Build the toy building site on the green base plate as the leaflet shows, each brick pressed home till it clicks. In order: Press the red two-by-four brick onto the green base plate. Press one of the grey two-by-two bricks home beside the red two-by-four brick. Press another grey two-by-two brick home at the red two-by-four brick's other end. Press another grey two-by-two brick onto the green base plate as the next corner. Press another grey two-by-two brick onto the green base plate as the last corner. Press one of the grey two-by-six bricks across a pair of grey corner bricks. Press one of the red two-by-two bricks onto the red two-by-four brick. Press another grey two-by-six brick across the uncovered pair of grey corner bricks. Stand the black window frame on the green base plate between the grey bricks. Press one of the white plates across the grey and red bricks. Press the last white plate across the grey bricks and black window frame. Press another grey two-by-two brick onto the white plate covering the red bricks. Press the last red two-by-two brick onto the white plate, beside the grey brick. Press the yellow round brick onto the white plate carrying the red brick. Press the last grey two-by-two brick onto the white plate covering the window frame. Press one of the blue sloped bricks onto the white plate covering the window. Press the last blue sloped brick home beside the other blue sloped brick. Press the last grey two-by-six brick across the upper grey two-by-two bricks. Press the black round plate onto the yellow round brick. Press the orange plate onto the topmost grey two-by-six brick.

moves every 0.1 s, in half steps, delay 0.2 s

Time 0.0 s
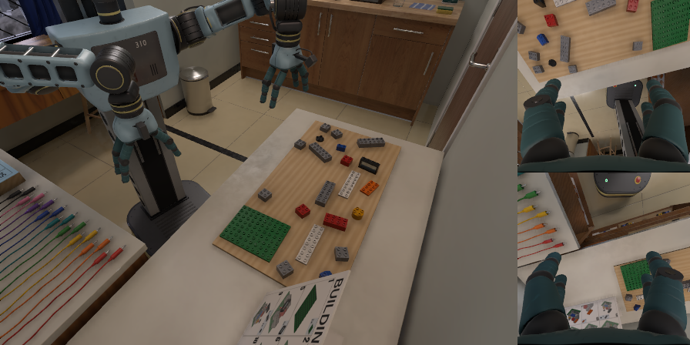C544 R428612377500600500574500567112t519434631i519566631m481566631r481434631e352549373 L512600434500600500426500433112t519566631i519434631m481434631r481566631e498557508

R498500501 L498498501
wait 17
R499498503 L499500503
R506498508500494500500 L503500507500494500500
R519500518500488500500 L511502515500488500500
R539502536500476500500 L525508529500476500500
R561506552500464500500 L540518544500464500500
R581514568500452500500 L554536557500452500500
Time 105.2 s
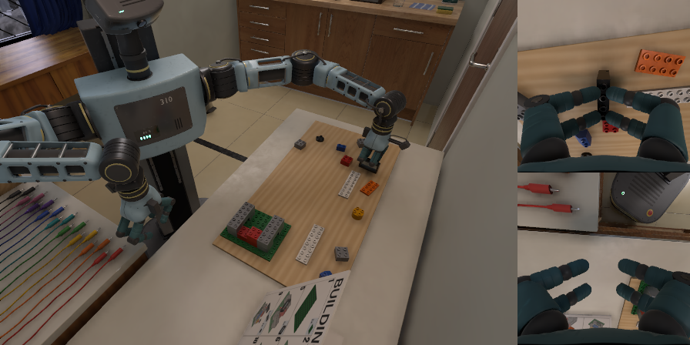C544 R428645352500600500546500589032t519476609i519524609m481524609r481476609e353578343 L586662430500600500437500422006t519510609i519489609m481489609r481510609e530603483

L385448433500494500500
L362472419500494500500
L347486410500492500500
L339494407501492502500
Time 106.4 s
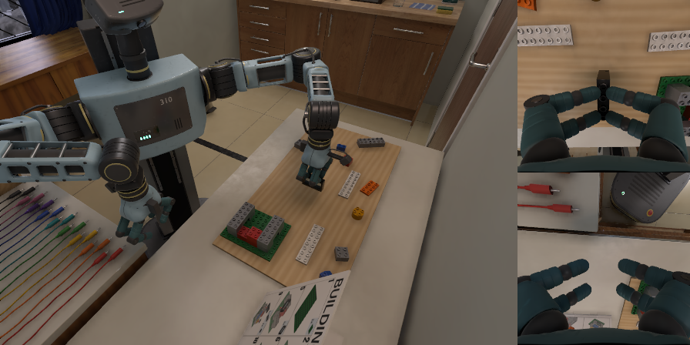C544 R428645352500600500546500589032t519476609i519524609m481524609r481476609e353578343 L527651395501600500444501417005t519510609i519489609m481489609r481510609e531597469

L355502418499494503500e478480381
L383502434e477482403
L413500454499496503500
L448500474
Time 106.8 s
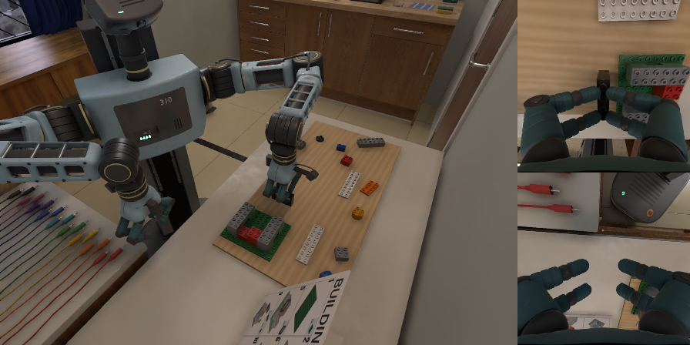C544 R428645352500600500546500589032t519476609i519524609m481524609r481476609e353578343 L504651382501600500447501415005t519510609i519489609m481489609r481510609e528593452

hold
hold
hold
hold
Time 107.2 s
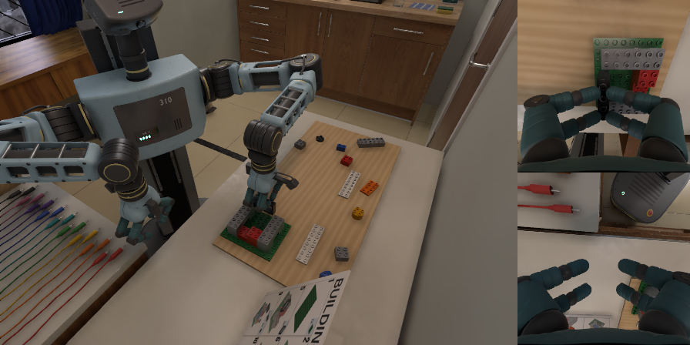C544 R428645352500600500546500589032t519476609i519524609m481524609r481476609e353578343 L496651377501600500449500414005t519510609i519489609m481489609r481510609e527592447

hold
L497498499504500505500
L499498498510500509500
L499502498511500511500
L501508497509500511500
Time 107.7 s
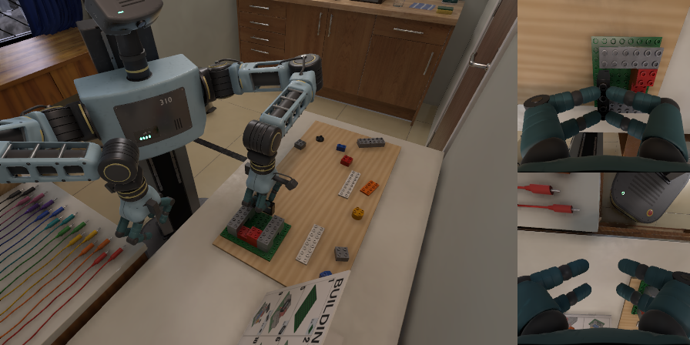C544 R428645352500600500546500589032t519476609i519524609m481524609r481476609e353578343 L495651377499600501449500414005t519510609i519489609m481489609r481510609e526593446

L502512499506500508500t500494496i500511491r500490493
L502512499
L502510499
L504506498
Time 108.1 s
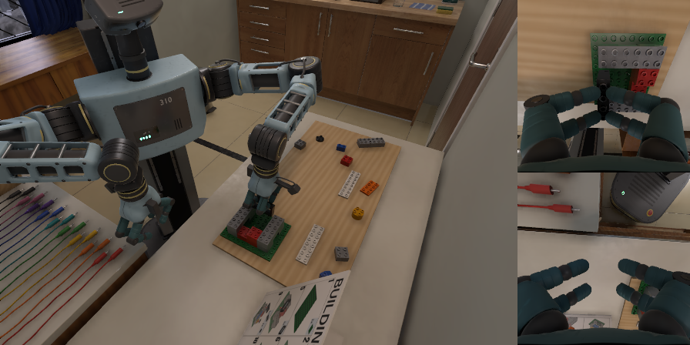C544 R428645352500600500546500589032t519476609i519524609m481524609r481476609e353578343 L496652376494600506449502414005t519510609i519489609m481489609r481510609e526594445

L502506499
L501510502498500496500
L499516503496500491500
L497522503493500488500
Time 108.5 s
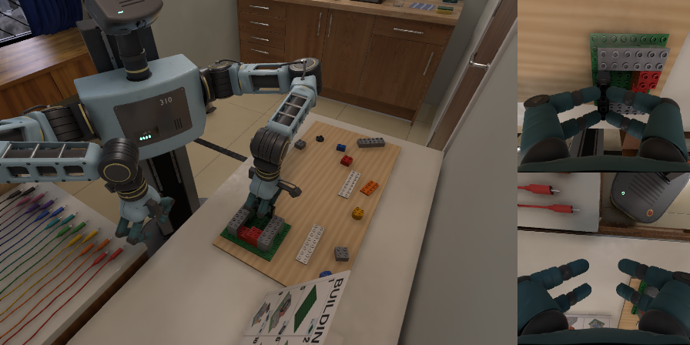C544 R428645352500600500546500589032t519476609i519524609m481524609r481476609e353578343 L496653376493600506449502414005t519510609i519489609m481489609r481510609e526594444

L495526504493500488500
L495528504494500490500
L497528503
L497526503
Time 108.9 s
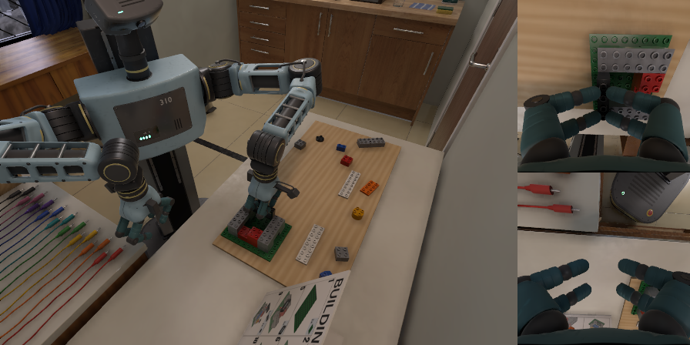C544 R428645352500600500546500589032t519476609i519524609m481524609r481476609e353578343 L496657376499600503449502414005t519510609i519489609m481489609r481510609e526595445

hold
hold
hold
L498500501
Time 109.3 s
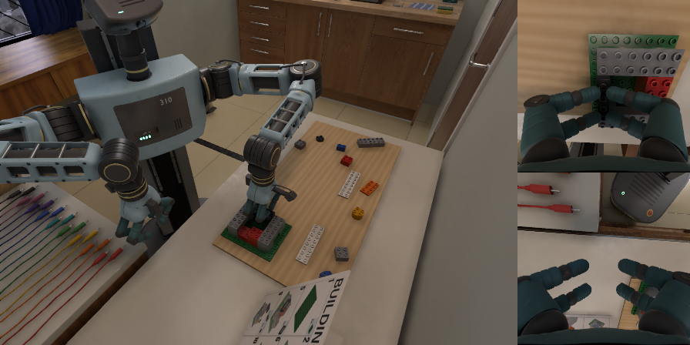C544 R428645352500600500546500589032t519476609i519524609m481524609r481476609e353578343 L496660376501600502449502414005t519510609i519489609m481489609r481510609e526596445

L498500501
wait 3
L499502503494500502500
L501504502491500504500
hold
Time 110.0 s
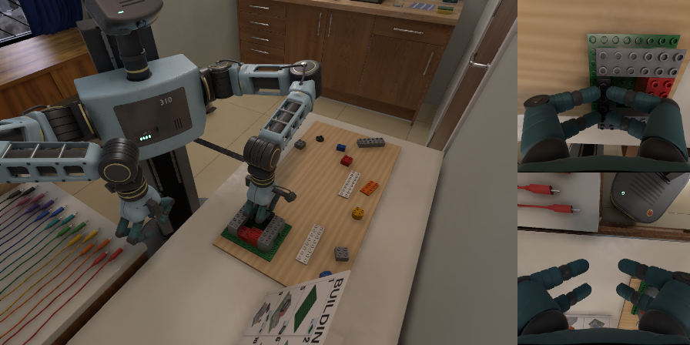C544 R428645352500600500546500589032t519476609i519524609m481524609r481476609e353578343 L496661376501600502449502414005t519510609i519489609m481489609r481510609e526596445

L501502502494498502500
hold
L498498501
hold
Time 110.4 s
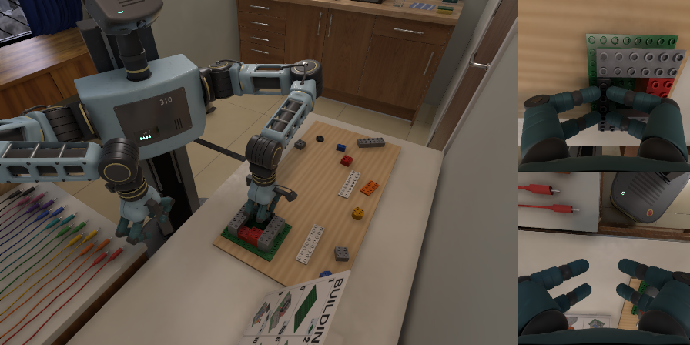C544 R428645352500600500546500589032t519476609i519524609m481524609r481476609e353578343 L496661376499600498449498414005t519510609i519489609m481489609r481510609e527597447

hold
L501498502500502506500
L503498501502504510500
L504500500502504510500
L503502501
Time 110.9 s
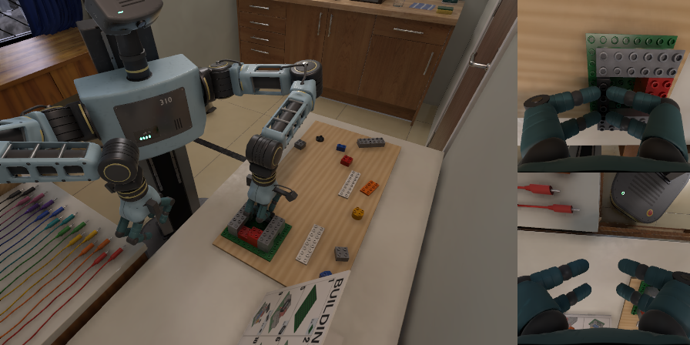C544 R428645352500600500546500589032t519476609i519524609m481524609r481476609e353578343 L496661376497600498449497414005t519510609i519489609m481489609r481510609e527597447

L503508501
L500512500
L500516500
L500518500
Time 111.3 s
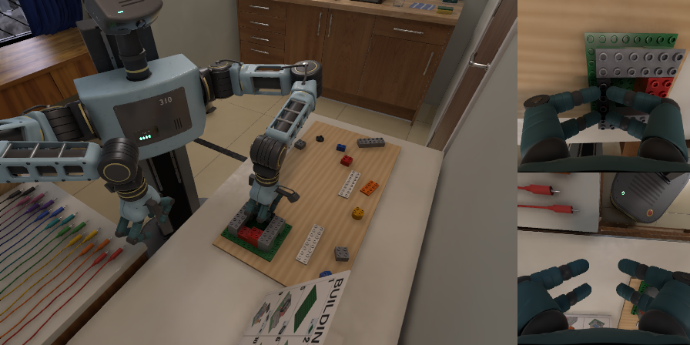C544 R428645352500600500546500589032t519476609i519524609m481524609r481476609e353578343 L496662376494600499448496415006t519510609i519489609m481489609r481510609e528598447

L501520502
L502522504m500510493r500489491
L503522503
Lt500492495i500509495
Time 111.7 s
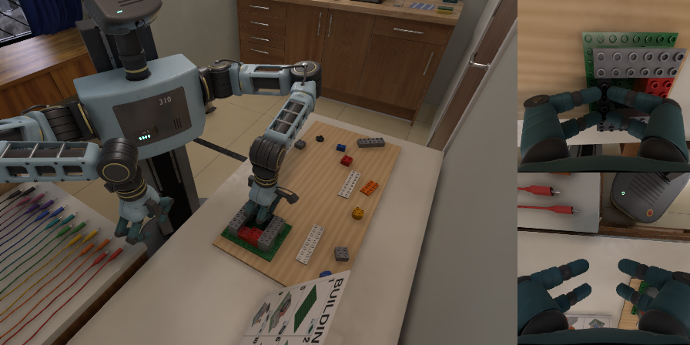C544 R427645352500600500546500589032t519476609i519524609m481524609r481476609e353578343 L495662376495600498448496415006t519511609i519490607m481490608r481511610e528598447

L505516507
L504506505
L504500505
L501494502
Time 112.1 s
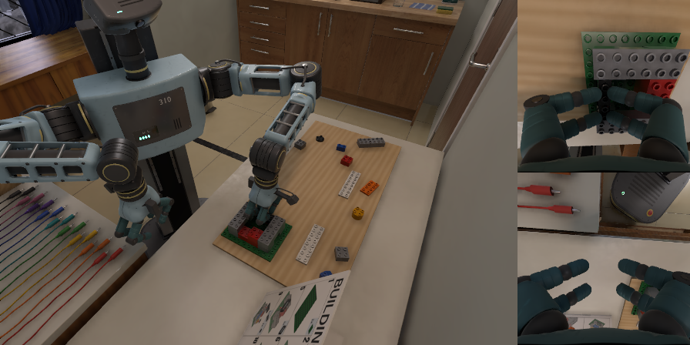C544 R427645352500600500546500589032t519476609i519524609m481524609r481476609e353578343 L496663376495600499448496415006t519511609i519490607m481490608r481511610e528599447

L501492502
L501490502i500510493m500511492r500489492
L499490503
hold
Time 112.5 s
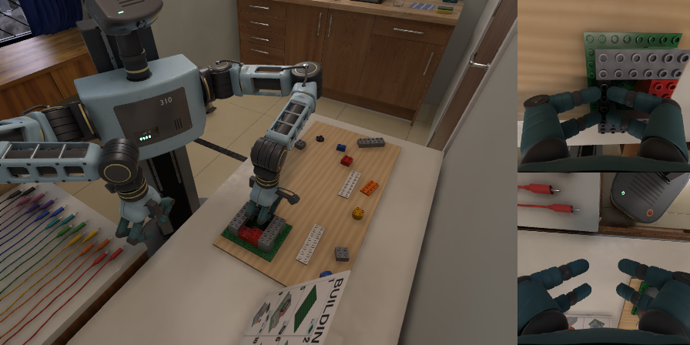C544 R428645352500600500546500589032t519476609i519524609m481524609r481476609e353578343 L496663376494600499448496415006t519511609i519489608m481489609r481511610e528598447

hold
L498498501501500502500
hold
hold
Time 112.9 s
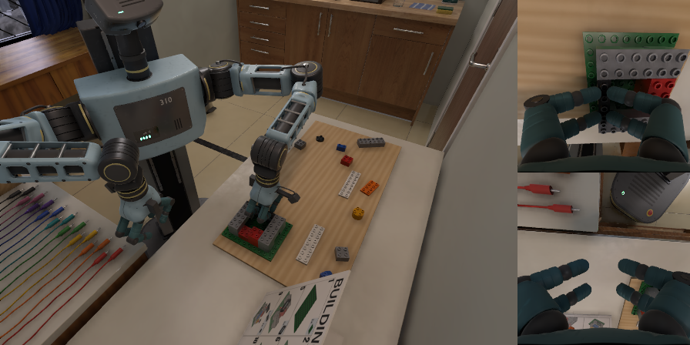C544 R428645352500600500546500589032t519476609i519524609m481524609r481476609e353578343 L496662376494600499448496415006t519511609i519489608m481490609r481511610e528598447

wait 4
L499498503
L500498504496500502500
L502498504491502504500
Li500510492m500511491r500490493
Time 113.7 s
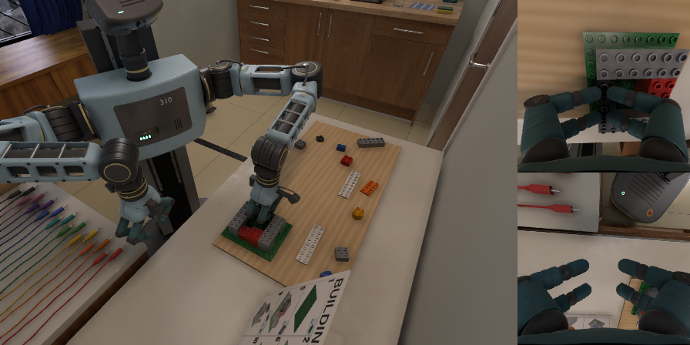C544 R428645352500600500546500589032t519476609i519524609m481524609r481476609e353578343 L496662376493600499448496415006t519511609i519489608m481490609r481511610e528598448

L502498504
L499498503496500502500
hold
hold
